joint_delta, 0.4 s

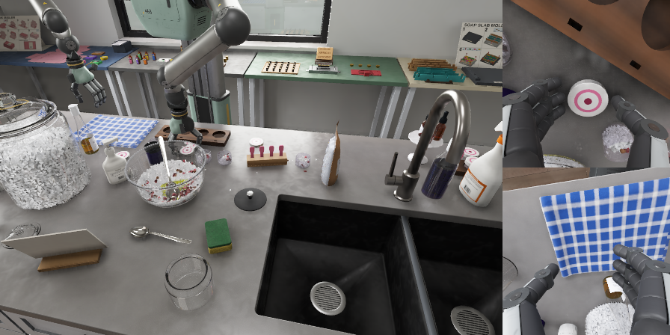R joints 100 52 -118 127 -69 -8 60, 398 -243 1057, 0 0 -100, -22 98 0, 78, tips 0 -50 145, 23 46 147, 0 46 147, -23 47 147. L joints 83 44 -125 117 -56 -22 109, 369 228 928, 0 1 -100, -66 75 1, 67, tips 0 46 145, 23 -43 147, 0 -38 147, -23 -38 147. Torso joints 930. Base. Camera 1113 936 1597, -69 -38 -62, -47 88 -3

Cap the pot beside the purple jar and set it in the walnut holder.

R500500500500500500500501t500500500i500500500m500500500r500500500 L500499500499499500501487t500494500i500507500m500508500r500508500 B500500500
